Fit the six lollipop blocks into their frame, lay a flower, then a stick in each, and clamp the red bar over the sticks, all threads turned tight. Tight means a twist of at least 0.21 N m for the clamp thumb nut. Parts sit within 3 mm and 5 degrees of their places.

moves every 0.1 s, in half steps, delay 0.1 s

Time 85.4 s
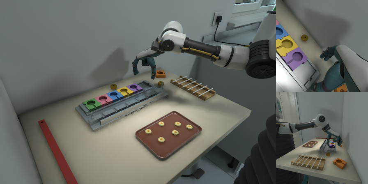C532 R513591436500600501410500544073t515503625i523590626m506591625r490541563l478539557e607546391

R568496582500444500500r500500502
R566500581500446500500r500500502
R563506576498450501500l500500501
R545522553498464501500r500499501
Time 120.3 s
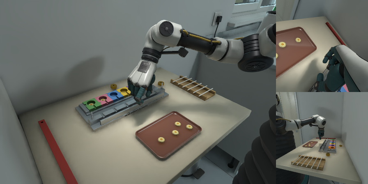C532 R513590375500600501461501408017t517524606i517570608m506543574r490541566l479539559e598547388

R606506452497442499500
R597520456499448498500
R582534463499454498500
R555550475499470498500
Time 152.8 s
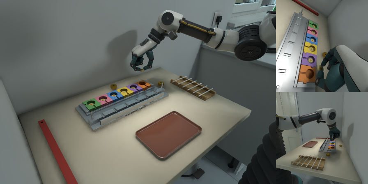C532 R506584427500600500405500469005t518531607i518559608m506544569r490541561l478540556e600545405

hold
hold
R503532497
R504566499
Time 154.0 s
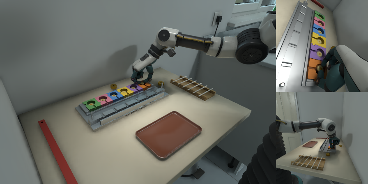C532 R506601427500600500405500469005t518531607i518559608m506544569r490541561l478540556e599547401

hold
R502496499
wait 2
R502496499
Rt500501499
Ri500499500
R501498497t500499500i500501500
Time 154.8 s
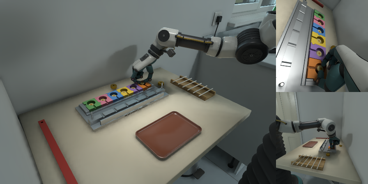C532 R506601427500600500405500470005t518531607i518559608m506544569r490541561l478540556e599547401

Rt500496501i500503500
R501496497t500494501i500506500
R501492497t499493500i498512500m500500502r500500502l500500502
R501486497i498512499m500500504
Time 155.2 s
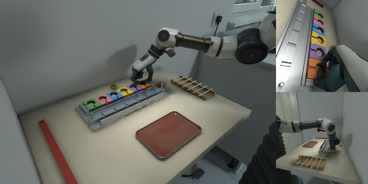C532 R506601427500600500405500470012t518527607i518564608m506544569r490541561l478540556e599546401

R504478499i499505499l501499502
R504468499t500500499m500500503r500500502l501500502
R503448497i500498500
R501434497r500500502
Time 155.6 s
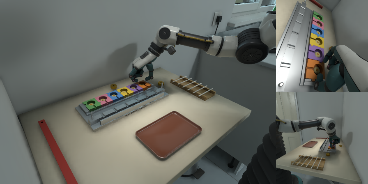C532 R506596427500600501405500470019t517524607i517571607m506544573r490541564l479539559e600546402

R501450497l500500501
Rr500499501
hold
Rm500500501
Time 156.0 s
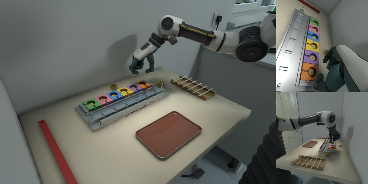C532 R506589427500600501405500470018t517524606i517570608m506544574r491540566l479539560e601546404

R504494499500502500500t501504500i501495500
R518478504500512500500
R538464512501526497500t500504500i500495500
R565470522502544493500t500502500i500496500
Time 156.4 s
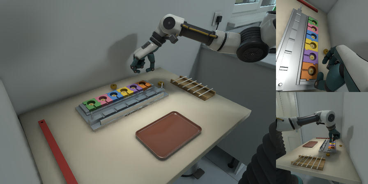C532 R509585428501600501402501478012t518528606i518566608m506544574r491540566l479539560e605547406

R587486529500560489500t500502500
R599496535498570488500t500502500
R599498535498572488500t500499500
R595500534496570489500t500500499i500497499m500500498r500500499l500500498
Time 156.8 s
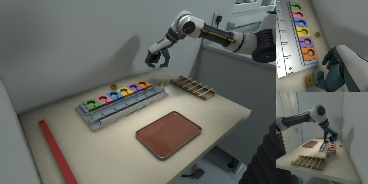C532 R528584435508600498403509523009t517530606i518563608m506544574r491540566l479539560e624549412

R595504534496570489500t500502500i500499500m500499500r499500500l500499500
R588512533494566489500t500502500i500498500m500500499r500500499l500500499
R583522530493560492500i500501501m500500501r500500501l500500501
R569540527494550494500
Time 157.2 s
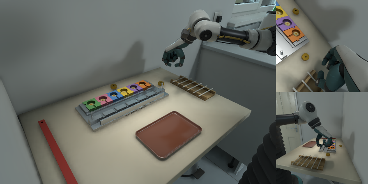C532 R547587442512599489425516564007t517531606i518562608m506543573r490540565l479539559e640543420

R553556519495540493500
R531564510496524495500i500500499
R511562502499510498500
R501540497
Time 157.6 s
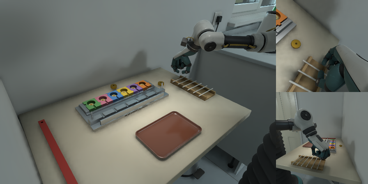C532 R555599445512598484439520576007t517531606i518563608m506543574r490540566l478539560e644546417

hold
hold
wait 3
R497496499
hold
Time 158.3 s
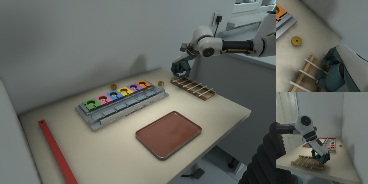C532 R555601445512598485439520577007t517531606i518563607m506543574r490540566l478539560e643547415

hold
hold
R499512498t500505500i500496500
R499526498
R499522498i500495500
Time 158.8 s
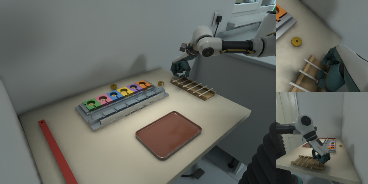C532 R554603445512598484439520576004t517533606i518561608m506543574r490540566l478539560e643548413

Ri500495500
Ri500495500
Rt500496500i501495500
Ri501495500
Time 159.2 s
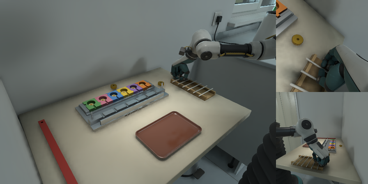C532 R554605445512598485439520576000t517536606i519556608m506543574r490540566l478539560e642549413

Rt501500500i500499499
Rt500505499i500498498m500500498r500500498l501500498
Rm500500497r500500497l501500497
Rt500504499i500498499m500500497r500500497
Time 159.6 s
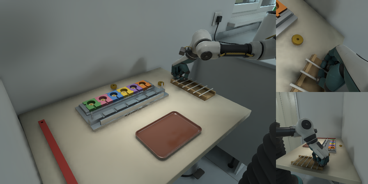C532 R554605445512598485439520576000t518536606i519553607m506543573r490540565l479539559e642549413

Rm500500497r500500497l501500497
R499494498i500497499m500500497r500500497
R499486498m500500497r500500497l500500498
R499464498t501503499m500500497r500500497l500500498
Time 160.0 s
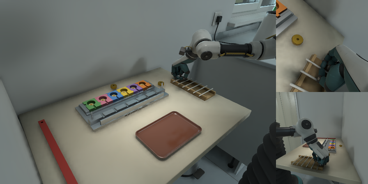C532 R554605445512598485439520576000t518537606i519552607m506544569r491540561l479539555e643549413

R499442496500498500500m500500497l500501498
R491428493500490500500m500500497r499501498
R481428483501478502500t500503499i501497499m500501498l500501499
R465436472500460506500
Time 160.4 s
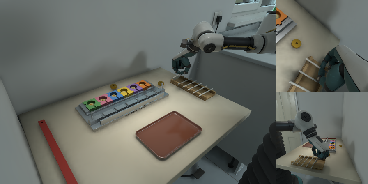C532 R553594444512598485435519574000t518537606i519552607m506544565r490540559l479540553e644542420

R452452462499446509500
R442466455498436511500t500504499i500496498r500502499l500501499
R436478451498428511500
R431488448496422512500
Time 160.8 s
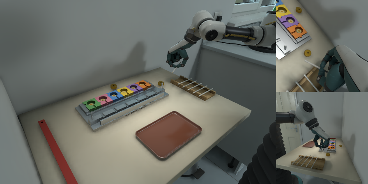C532 R543585437511599489411515543000t518538606i519552608m506545565r490542558l478541552e639542421

R430494446494418513500
R428498447492418513500
R431502448491420512500
R433510449491424510500
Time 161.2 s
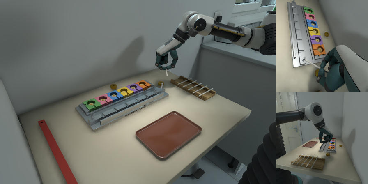C532 R529584426509599490401507487000t518538607i519552608m506545565r490542557l478541552e622546415

R437518452492428507500
R445536460491438505500
R459552468493452505500
R480562479496470501500
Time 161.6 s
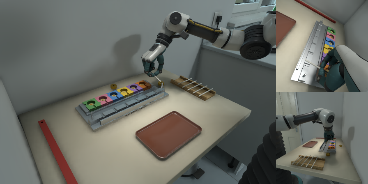C532 R516591417510599487418501443000t518538607i519552608m506545565r490542557l478541552e600544406

R495558491
R504536499
hold
hold
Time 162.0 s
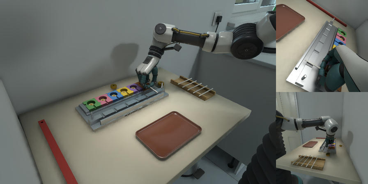C532 R514601416511599487424500435000t518538607i519552608m506545565r490542557l478541552e596543403

R501496497
hold
R502500495501498502500
R504504494
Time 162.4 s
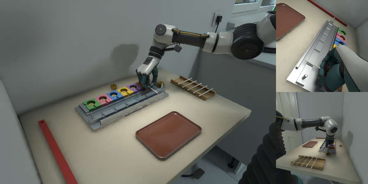C532 R514601416510599487424500435000t518538607i519552608m506545565r490542557l478541552e596543403

R504506494500498500500i501495496
R503506497
hold
hold
